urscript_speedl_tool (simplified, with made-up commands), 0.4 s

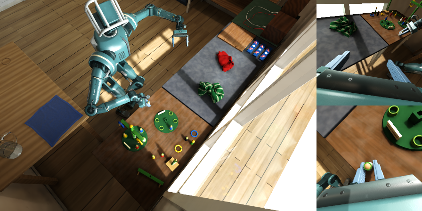R -28 1295 634, 54 83 11, 20 0 -98, 23. L 237 1119 1117, 9 58 -81, -99 0 -11, 110. Base. Camera 1322, 4 90 43, 100 -4 0

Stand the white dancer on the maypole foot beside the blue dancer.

right: speedl(in_tool([0.040, 0.012, -0.056, -0.01, 0.00, 0.02]), a=5)
right: rq_move(255)
left: speedl(in_tool([0.000, 0.000, 0.000, 0.00, 0.00, 0.00]), a=5)
left: rq_move(0)
set_base([0.000, 0.000, 0.000])
